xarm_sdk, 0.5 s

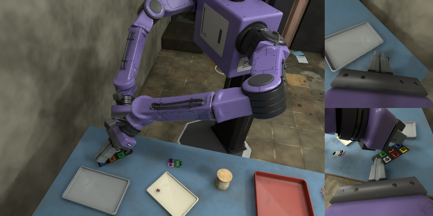R 570 262 19, 24 84 -48, 96 -27 0, 0. L 661 317 32, 76 12 -64, 16 -99 0, 7. Camera 626 795 675, -24 -68 -69, -94 33 1
right.set_servo_cartesian([570.2, 262.5, 19.3, 179.6, -61.3, 74.8])
right.set_gripper_position(0)
left.set_servo_cartesian([660.9, 316.8, 32.1, 179.7, -50.2, 9.7])
left.set_gripper_position(59)

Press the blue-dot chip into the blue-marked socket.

right.set_servo_cartesian([570.2, 262.6, 15.3, 179.8, -60.8, 74.7])
left.set_servo_cartesian([661.9, 317.5, 24.1, 179.8, -50.1, 9.7])
left.set_gripper_position(0)
